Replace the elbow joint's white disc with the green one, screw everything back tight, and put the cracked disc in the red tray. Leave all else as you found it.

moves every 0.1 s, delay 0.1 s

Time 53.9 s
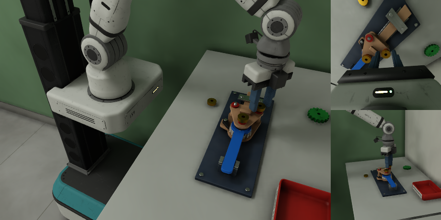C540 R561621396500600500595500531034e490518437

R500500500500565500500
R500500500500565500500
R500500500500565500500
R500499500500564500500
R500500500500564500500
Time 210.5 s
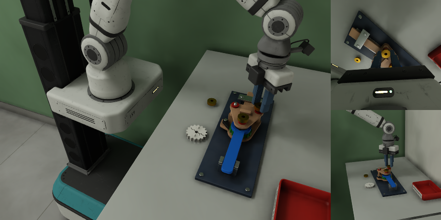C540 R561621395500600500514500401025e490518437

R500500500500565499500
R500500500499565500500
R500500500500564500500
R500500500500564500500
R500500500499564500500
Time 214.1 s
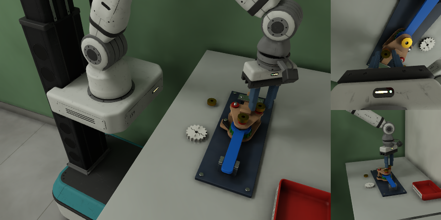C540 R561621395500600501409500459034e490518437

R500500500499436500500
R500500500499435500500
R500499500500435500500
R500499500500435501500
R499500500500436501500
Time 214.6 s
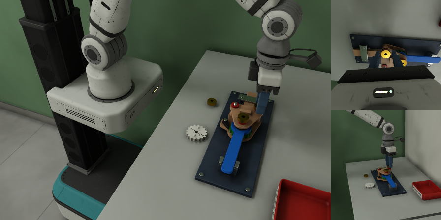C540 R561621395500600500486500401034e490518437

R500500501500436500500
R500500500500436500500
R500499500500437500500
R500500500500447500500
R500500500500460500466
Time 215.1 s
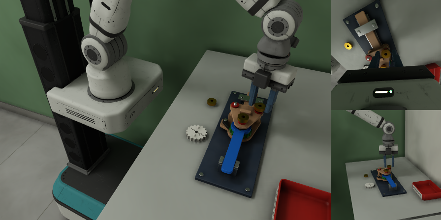C540 R561621395500600500582500442034e490518437

R500500500500477500500
hold
hold
hold
hold
R500500500500504500500
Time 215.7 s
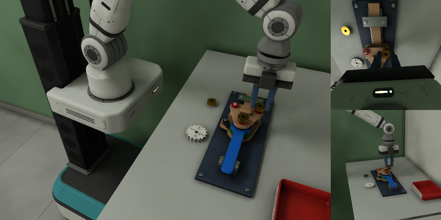C540 R561621395500600500594500467025e490518437

R500500500500525500500
R500500500500548500500
R500500500500561500500
R500500500500564500500
R500500500500564500500
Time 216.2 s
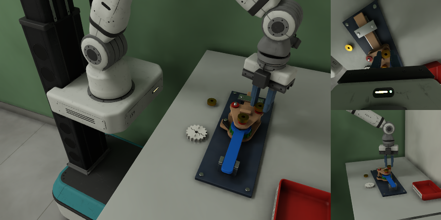C540 R561621395500600501564500423025e490518437

R500500500500564500500
R500500500500565500500
R500500500500565500500
R500500500499565500500
R500500500499564500500
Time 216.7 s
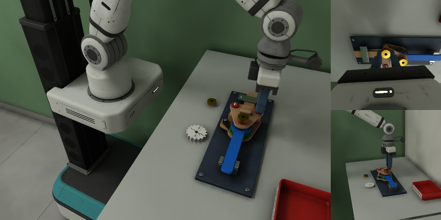C540 R561621395500600501449500414025e490518437

R500500500500564500500
R500500500500564500500
R500500500500565500500
R500500500500565500500
R500500500500565500500
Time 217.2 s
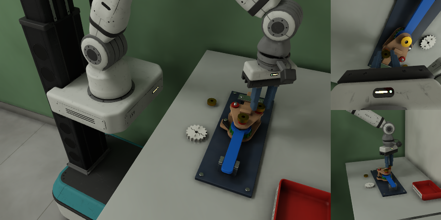C540 R561621395500600500400500497025e490518437

R500500500500564500500
R500500500500564500500
R500500500500565500500
R500500500500565500500
R500500500499563500500
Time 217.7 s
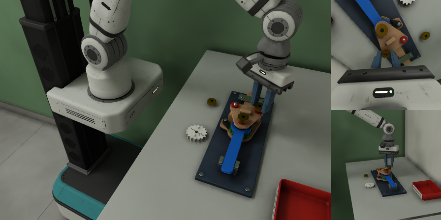C540 R561622395500600501453499588025e490518437

R500500500499553500500
R500500500500540500500
R500500500500523500500
hold
hold
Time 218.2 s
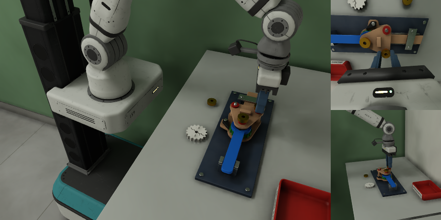C540 R561622395500600501533499595025e490518437

hold
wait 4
R500501500500500500510
R500501500500500500509
hold
hold
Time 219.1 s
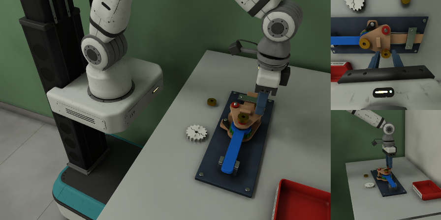C540 R561622395500600501533499595034e490518437

R500499500500487500500
R500499500500463500500
R500499500500444500500
R500500500500437500500
R500500500500436500500
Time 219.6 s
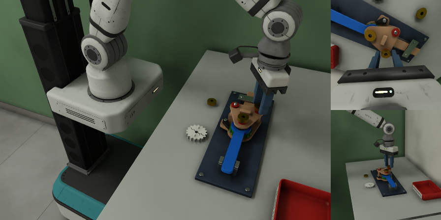C540 R561622395500600500480500598034e490518437

R500500500500435500500
R499500500500435500500
R499500500500436500500
R500500500500436500500
R500499500500436500500
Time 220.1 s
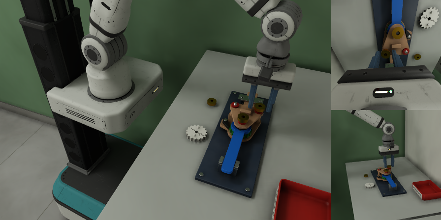C540 R561622395500600500401500514034e490518437

R500500500500435500500
R500500500500435501500
R500500500500436501500
R500499500500436500500
R500499500500436500500
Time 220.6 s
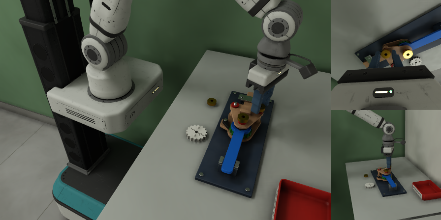C540 R561622395500600500435500424034e490518437

R500500500500435500500
R500500500500435500500
R499500500500436500500
R500500500500436500500
R500500500500435501500
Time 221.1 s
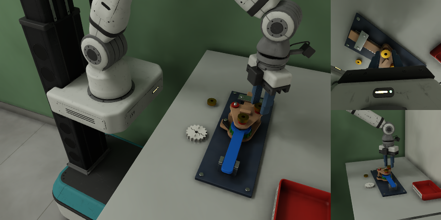C540 R561622395500600500550500413034e490518437

R500500500500441500500
R500499500500452500500
R500500500500469500466
R500500500500485500500
hold
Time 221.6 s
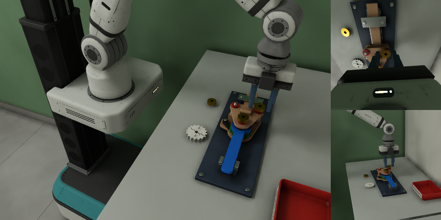C540 R561622395500600501594500467027e490518437

hold
hold
hold
R500499500499513500500
R500499500499537500500
R500499500500556500500
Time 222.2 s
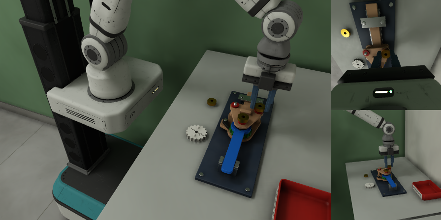C540 R561622395500600500585500448025e490518437

R500499500500564500500
R500499500500565499500
R500499500500564499500
R500499500500564500500
R500499500500565500500
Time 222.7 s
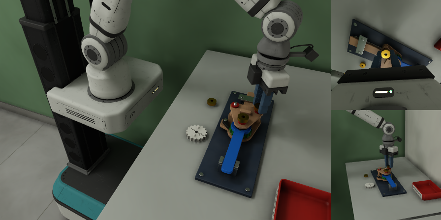C540 R561622395500600501492501400025e490518437

R500499500500565500500
R500499500500564500500
R500499500499564500500
R500499500499565500500
R500499500500565500500
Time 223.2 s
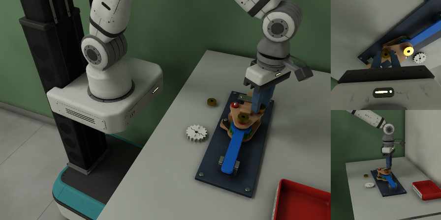C540 R561622395500600500407500464025e490518437

R500499500500564500500
R500499500500564500500
R500499500500565500500
R500499500500565500500
R500499500500565500500
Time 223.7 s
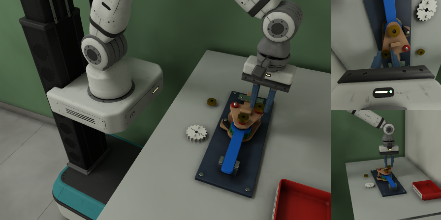C540 R561622395500600501427499568025e490518437

R500499500499552500500
R500499500499530500500
R500499500500513500500
hold
hold
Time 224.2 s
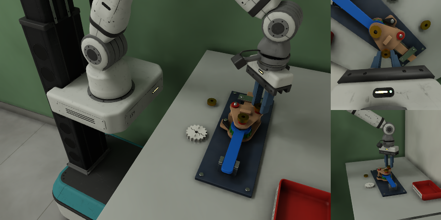C540 R561622395500600500466499594025e490519437

hold
hold
R499499500
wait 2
R499499500500501500516
hold
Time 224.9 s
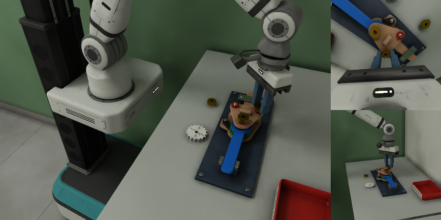C540 R561622395500600501467499594027e490518437

hold
hold
hold
R500499500
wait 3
R500493500499488500500
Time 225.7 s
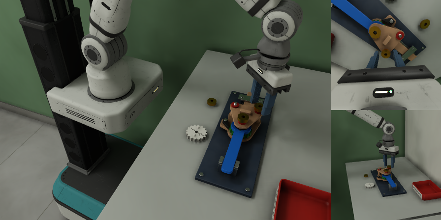C540 R561622395500600501468499595041e490518437

R499487501500473500500
R495487505500456500500
R489493510500445500500
R480497520500438500500
R471498529500436500500
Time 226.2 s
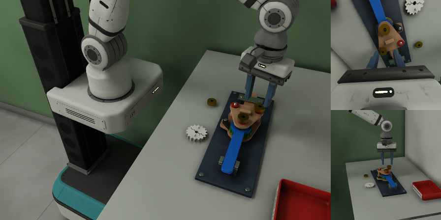C540 R558618398500600500417500556041e487517439

R464500536500436501500
R461502539500436501500
R462510538500436501500
R465519535501436500500
R475531525501436501500
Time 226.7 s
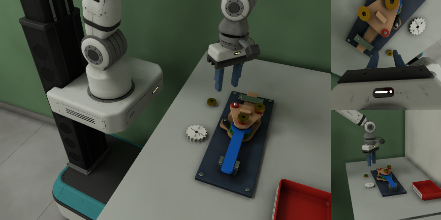C540 R540620416500600500413500451041e471511450

R484537516500439501500
R493533507500449501500
R497522503500462500500
R500510500500479500500
R500504500500492500500
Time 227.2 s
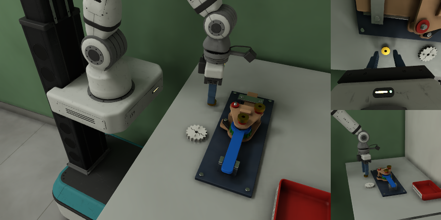C540 R534634422500600500483500401041e473511450

hold
hold
hold
R501503500
R501506500
R501509500
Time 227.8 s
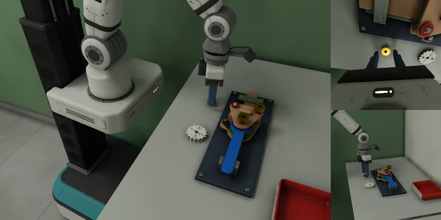C540 R535635422500600500484500401041e473511450

R500508500
R500506500
hold
hold
hold
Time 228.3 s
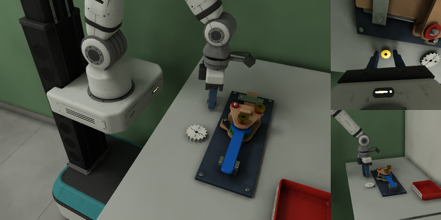C540 R535638422500600500484500401041e476512449

R500499500500500500460
hold
hold
hold
hold
hold
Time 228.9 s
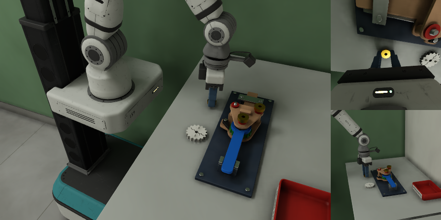C540 R535638422500600500484500401025e476512449

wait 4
R500501500
hold
hold
R500492500500488500500
R500481499500474500500
R501465497500458500500
R502457495500447500500
R506461490500440500500
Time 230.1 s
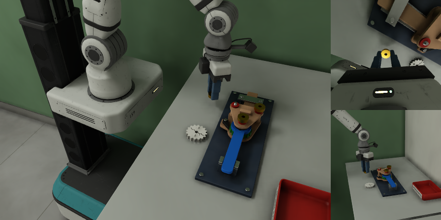C540 R535629421500600500525500403025e471511451

R509472485500439501500
R513486479500438501500
R515495475500438500500
R516500472500438500500
R516501472500439500500
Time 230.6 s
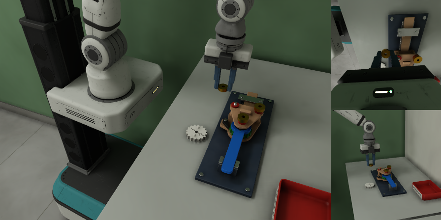C540 R541619412500600501597500475025e470510450

R514500476499439500500
R511500481499440500500
R507499488500450500500
R504500492500463500500
R502500496500480500500
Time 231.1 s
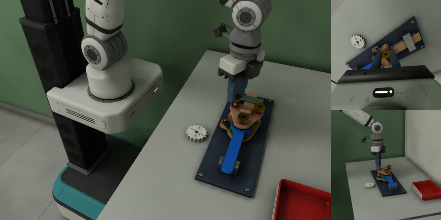C540 R547619402500600500572500569025e478513444

R501500499500492500500
hold
hold
R500501500
R500502500
R500504500
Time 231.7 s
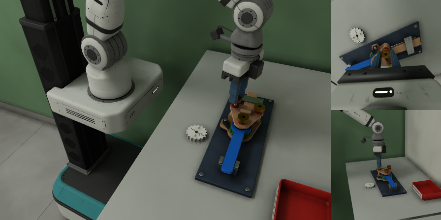C540 R547619401500600500567500574025e478513443

R500505500500504500500
R500504500500525499500
R500502500499548500500
R500501499499561500500
R500501499500564500500
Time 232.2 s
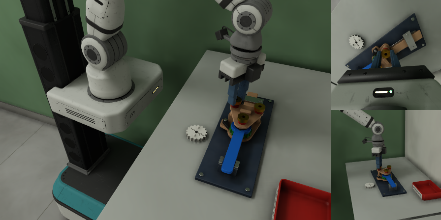C540 R547621402500600500587500550025e479513443

R500501499500565500500
R500501499500566500500
R499501499500565500500
R499501499500565500500
R499501499500565500500
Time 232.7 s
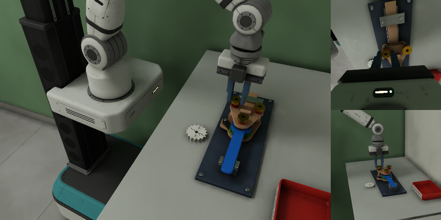C540 R547621402500600500583500444025e479513443

R499501499500566500500
R499501499500566500500
R499501499500565500500
R499501499500565500500
R499501500500565500500
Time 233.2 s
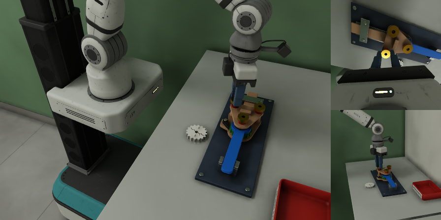C540 R547621402500600500476500403025e479513443

R499501500500565500500
R499501500500565500500
R499501500500566500500
R499501500500566500500
R499501500500565500500
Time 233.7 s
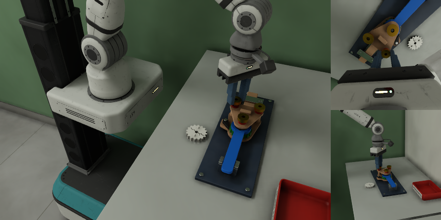C540 R547621402500600500402500480025e479513443

R499501500500565500500
R499500500500565500500
R500500500500565500500
R500499500499565500500
R500499500499565500500
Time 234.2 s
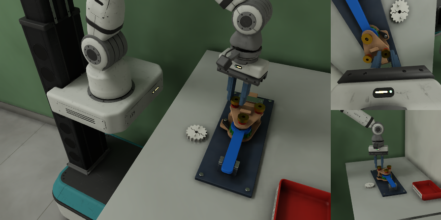C540 R547621402500600501430500572025e479513443

R500498500500565500500
R500498500500562500500
R500498500499545500500
R500498500499525500500
R500498500500510500500
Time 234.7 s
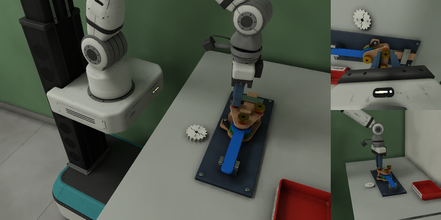C540 R547621402500600500529500596025e479513443

hold
hold
R500498500500500500510
R500498500500500500509
hold
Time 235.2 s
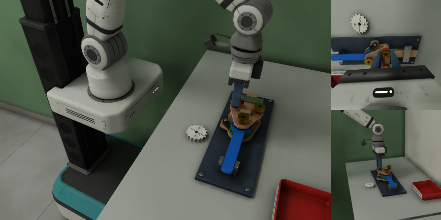C540 R547620402500600501534500594032e479513443

hold
R499500500500496500500
R499500500500476500500
R500500500500453500500
R500500500500439500500
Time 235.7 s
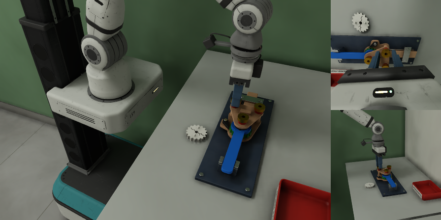C540 R547620402500600500523500597034e479513443

R500500500500435500500
R499500500500435500500
R500500500500436500500
R500500500500436500500
R500500500500435500500
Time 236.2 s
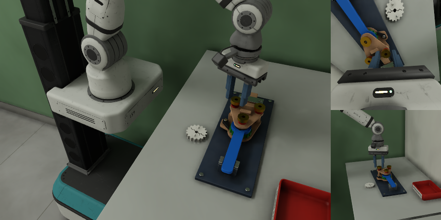C540 R547620402500600500418500557034e478513443

R500500500500435500500
R500500500500436500500
R500500500500436500500
R499500500500436501500
R499500500500435501500
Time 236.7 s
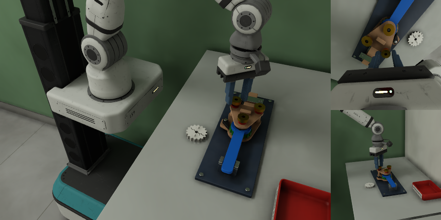C540 R547620402500600500408500461034e478513443

R500500500500435500500
R500500500500435500500
R500500500500436500500
R500500500500436500500
R500500500500436500500
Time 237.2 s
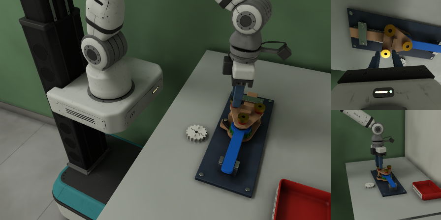C540 R547621402500600500495500400034e478513443

R500500500500435500500
R500500500500435500500
R500501500500436500500
R500500500499436500500
R500500500499436500500
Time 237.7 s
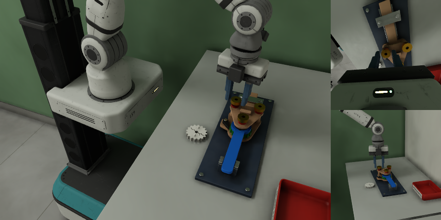C540 R547621402500600501592500462034e479513443

R500500500500438500500
R500500500500453500500
R500500500500470500466
R500500500500486500500
R500500500
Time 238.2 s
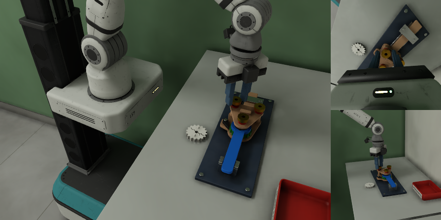C540 R547621402500600500593500538034e479513443

R500500500500499500500
hold
hold
R499500500500505500500
R499500500500525500500
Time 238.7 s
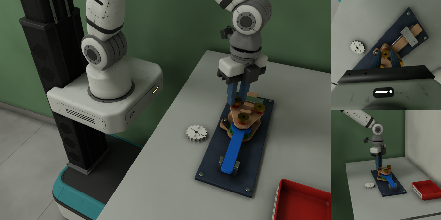C540 R547621402500600500591500542025e479513443

R499500500500548500500
R499500500500561500500
R499500500500565500500
R499500500500565500500
R499500500500565500500
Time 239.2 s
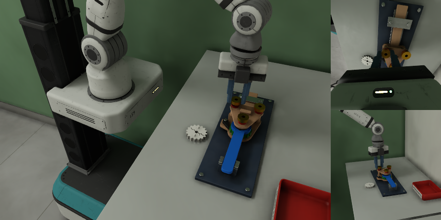C540 R547621402500600500595500468025e479513443

R500500500500565500500
R500500500500565500500
R500500500500565500500
R500500500500565500500
R500500500500565499500
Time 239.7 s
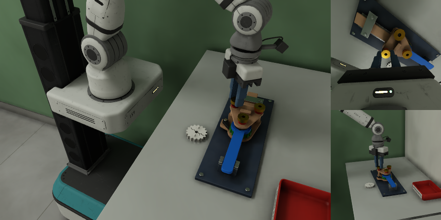C540 R547621402500600500502500400025e479513443

R500500500500564499500
R500500500500564500500
R500500499500565500500
R500500499500565500500
R500500499500565500500
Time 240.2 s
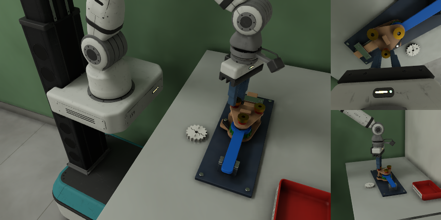C540 R547621402500600501411500455025e479513443

R499500499499564500500
R499500499500564500500
R499500499500564500500
R499500499500565500500
R499500499500565500500
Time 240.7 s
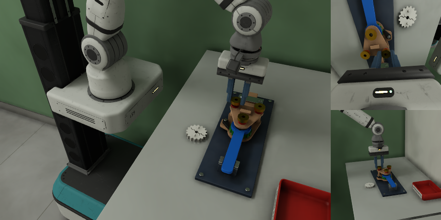C540 R547621402500600501420500560025e479513443

R499500499499565500500
R499500499500564500500
R499500499500561500500
R499500500499547500500
R499500500500531500500
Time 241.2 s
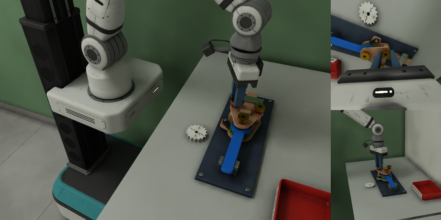C540 R547621402500600501507499600025e479513443

R499500500500515500500
hold
hold
R499500500500500500510
R499500500500500500509
